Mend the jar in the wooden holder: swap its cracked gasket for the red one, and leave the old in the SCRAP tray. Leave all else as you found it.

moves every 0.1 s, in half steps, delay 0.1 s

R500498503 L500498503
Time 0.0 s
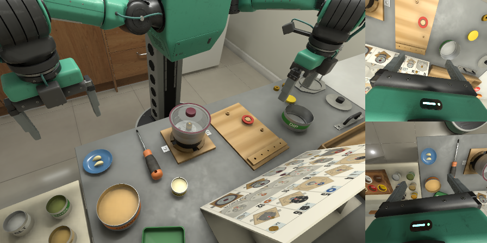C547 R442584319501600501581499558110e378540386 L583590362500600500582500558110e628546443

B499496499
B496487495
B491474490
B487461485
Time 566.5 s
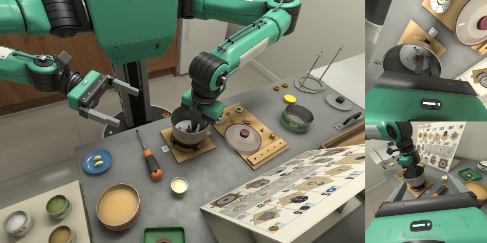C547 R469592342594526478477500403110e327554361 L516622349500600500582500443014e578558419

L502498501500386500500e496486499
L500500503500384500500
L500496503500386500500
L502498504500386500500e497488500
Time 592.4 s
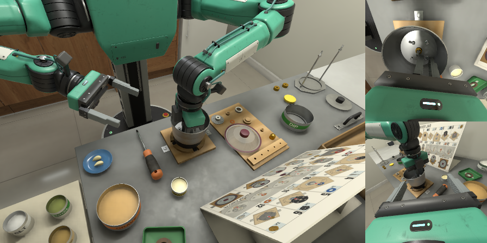C547 R469592342594526478477500403110e327555361 L506622344500600500530500405015e571557412

L500498503500386500500e496488499
L502496501500386500500
L500496503500384500500e494480500
L500500503500384500500
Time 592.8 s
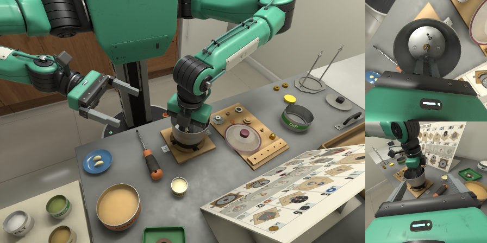C547 R469592342594526478477500403110e327554361 L506622344500600500595500468015e570554412

L500504500498410499500
L500516500500456500500
L500518500499488502500
L500510500
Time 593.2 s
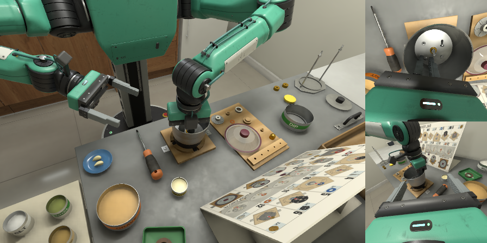C547 R469592342594526478477500403110e327555361 L506624344500600500598500518015e569552412

hold
hold
L502500501500500500485
hold
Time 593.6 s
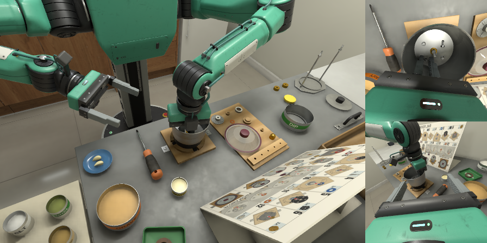C547 R469592342594526478477500403110e327555361 L506625344500600500598500519014e569553412

hold
hold
L502498501500508500500
L502498501500548500500e497506495
L502500501500590500500
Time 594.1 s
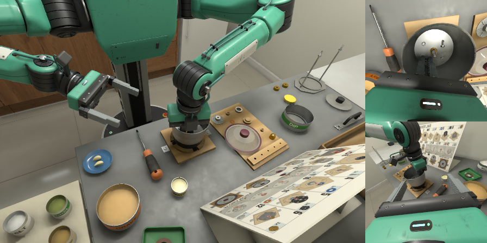C547 R469592342594526478477500403110e327555361 L506625344500600500599500517008e569554412

L502500501498610499500e501512498
L502498501498614499500
L499498502500614500500
L499498502500614500500e501514498
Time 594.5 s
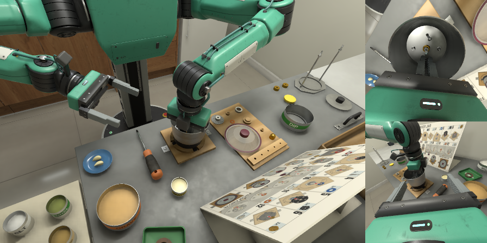C547 R469592342594526478477500403110e327555361 L506625344500600500585500447008e570556411

L500498503500616500500
L500498503500614500500e500512497
L500500503500614500500
L500500503500616500500e497514495
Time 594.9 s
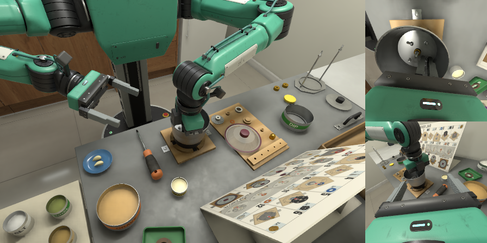C547 R469592342594526478477500403110e327554361 L506625344500600500518500402008e570559411

L500500503500616500500
L500498503501616498500e498506499
L502500504501616498500
L503500505501616498500
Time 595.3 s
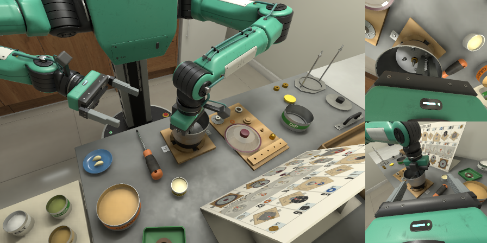C547 R469592342594526478477500403110e327555361 L506625343499600500439499421008e571561411

L503500505501616498500e498506499
L503500505500614497500
L503500505500614497500
L503498503500608497510e495508493
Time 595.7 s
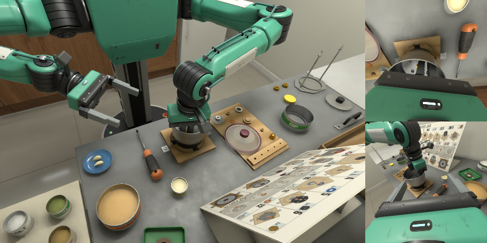C547 R469592342594526477477500403110e327555361 L506625344499600500402499482008e571563411

L502498501501568498507
L500498503500526500500
hold
L500496503
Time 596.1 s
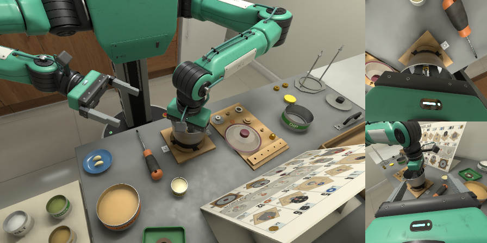C547 R469592342594526478477500403110e327554360 L506625344500600500410500543015e571564411

L502486504
L502476507500492500500
L502480507500452500500
L502492504500410500500e497488500
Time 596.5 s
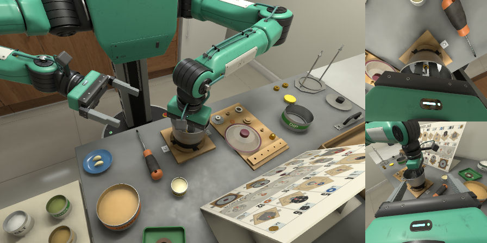C547 R469592342594526478477500403110e327554360 L506623344500600500409500541015e571563412

L500500503500390500500e496488499
L500498503500388500500
L500496503500386500500e495494496
L500498503500386500500
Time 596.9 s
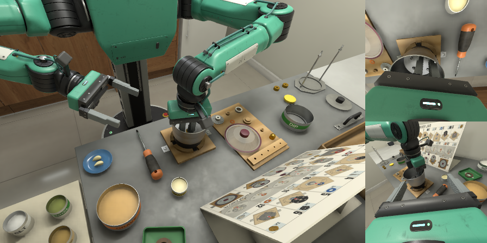C547 R469592342594526478477500403110e327554361 L506622344500600500404500470015e571561412

L500500503500384500500e496488499
L500500503500384500500
L502496501500386500500
L500496503500386500500e496488499
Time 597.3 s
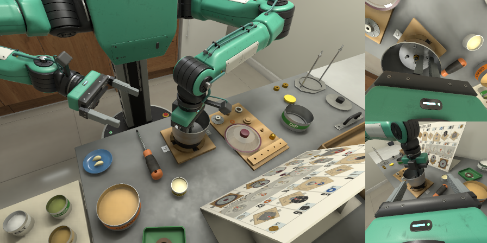C547 R469592342594526478477500403110e327555361 L506623344500600500449500414015e571558412

L500498503500386500500
L500498503500386500500
L502500501500386500500e494488498
L502498501500386500500
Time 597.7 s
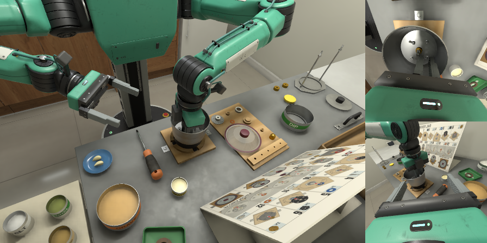C547 R469592342594526478477500403110e327554361 L506622344500600500530500405015e571556412

L500496503500386500500e493486496
L499498504500386500500
L500498503500386500500e494482500
L502500501500392500500
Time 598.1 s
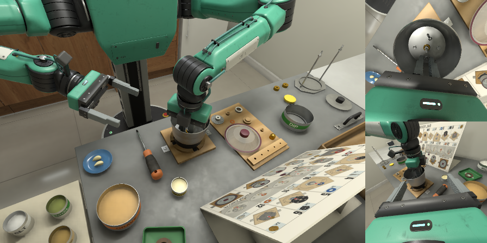C547 R469592342594526478477500403110e327554360 L506622344500600500595500468015e570553412

L500510500500432500500
L498520499500474500500
L501516498
L502506501
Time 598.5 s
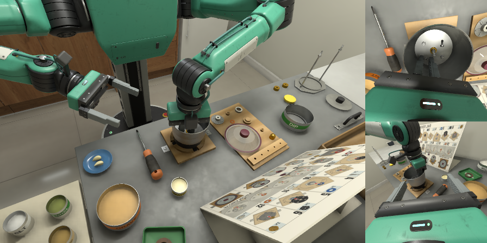C547 R469592342594526478477500403110e327554361 L506624344500600500598500519015e569551412

hold
hold
hold
L502500501500500500485
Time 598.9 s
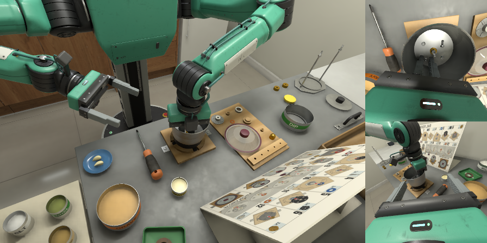C547 R469592342594526478477500403110e327555361 L506625344500600500598500519015e569552412

hold
hold
hold
L502500501500508500500
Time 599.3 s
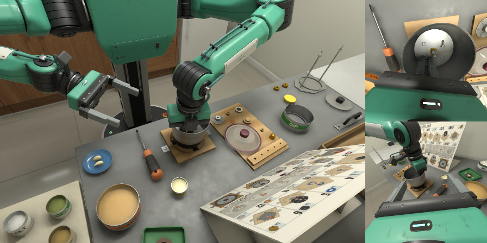C547 R469592342594526478477500403110e327555361 L506625344500600500598500519008e569552411

L502500501500546500500e498508496
L502500501499588502500
L502500501499610502500e504514501
L500500503500616500500
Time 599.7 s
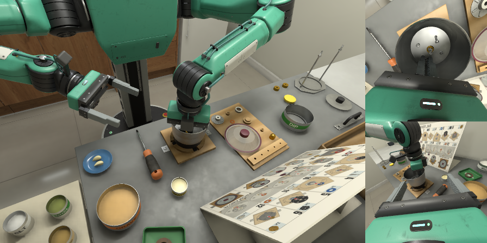C547 R469592342594526478477500403110e327554360 L506625344500600500597501477008e569554411

L499500502498616499500
L500500503500616500500e501518496
L500500503499616502500
L500500503499614502500e501512498
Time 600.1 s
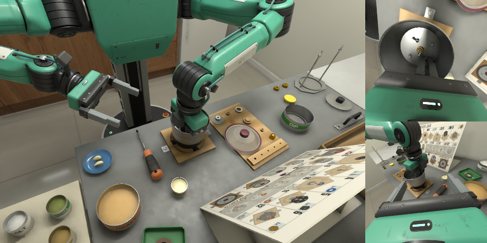C547 R469592342594526478477500403110e327554360 L506625344500600501547501412008e570557411

L500500503500614500500
L500500503501616498500
L500500503501616498500e497514495
L502498501498614499500
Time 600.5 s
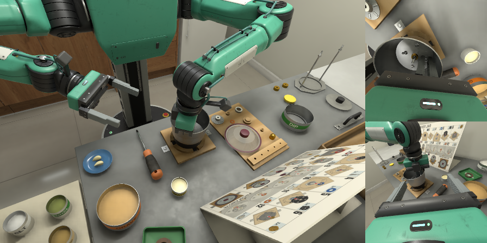C547 R469592342594526478477500403110e327555361 L506625344500600501476500403008e570560411

L502500504498614499500e500506500
L503500505501616498500
L503500505503616497500
L502500504501616498500e495510493
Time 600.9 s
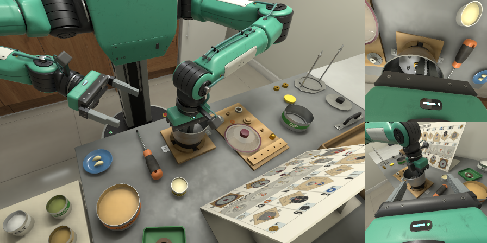C547 R468592342594526478477500403110e327555361 L506625343499600499408499462008e571561411

L505500504500616497500
L503498503500608497510
L500498503501568498507e497506497
L500498503500526500500
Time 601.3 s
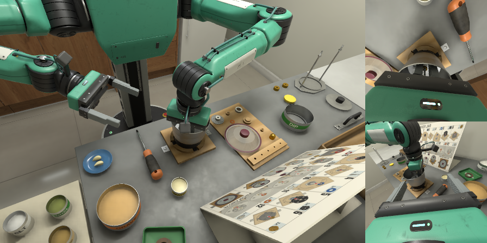C547 R469592342594526478477500403110e327554360 L506625344500600500408500539018e571564411

hold
L502496504
L502486504
L502476507500492500500
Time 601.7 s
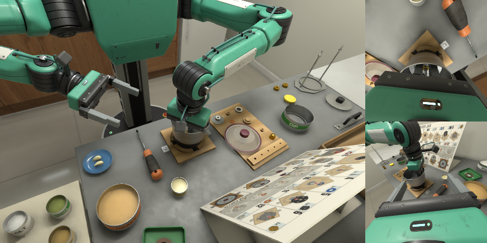C547 R469592342594526478477500403110e327554361 L506625344500600500410500543015e571563411

L500482506500454500500e500484503
L500492503500412500500e499486502
L500498503500390500500e496490499
L500498503500386500500
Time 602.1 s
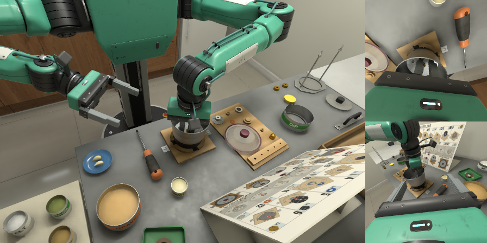C547 R469592342594526478477500403110e327555361 L506622344500600500401500512015e571560412

L500498503500386500500
L500496503500386500500e495492496
L502498501500384500500
L502498501500384500500e496486499
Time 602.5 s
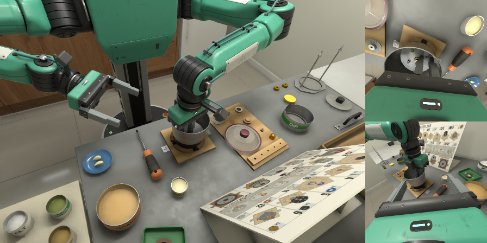C547 R469592342594526478477500403110e327554361 L506622344500600500432500427015e571559412

L500500503500386500500
L500498503500386500500
L500498503500386500500e494488498
L502498501500386500500
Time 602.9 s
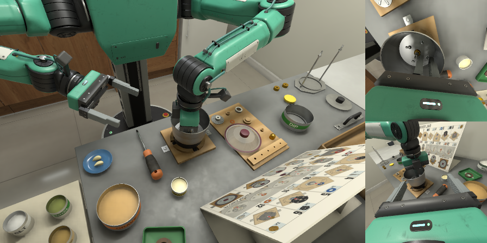C547 R469592342594526478477500403110e327555361 L506622344500600500509500400015e571557412

L500498503500386500500e493486496
L500498503500384500500
L500498503500386500500e494482500
L500498503500386500500
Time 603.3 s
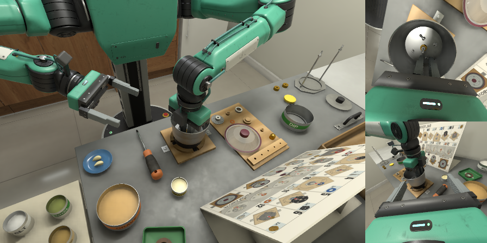C547 R469592342594526478477500403110e327554360 L506622344500600500580500440015e570553412

L500498503500386500500
L500500503500392500500e494484500
L502510501500432500500
L501518498500474500500
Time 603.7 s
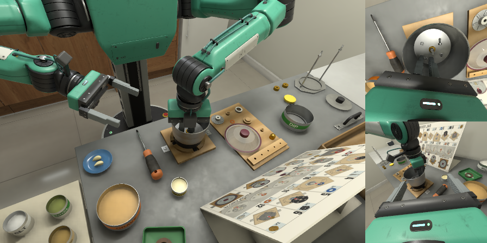C547 R469592342594526478477500403110e327554361 L506623344500600500599500514015e569549412

L500518500
L500506500
L500500500
hold
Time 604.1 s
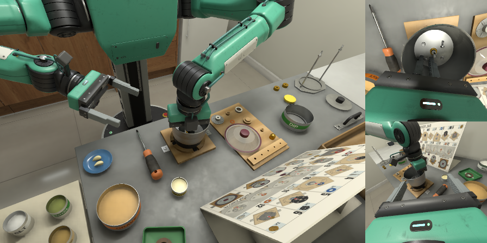C547 R469592342594526478477500403110e327554361 L506625344500600500598500519015e568550412

L500498500500502500486
hold
hold
hold
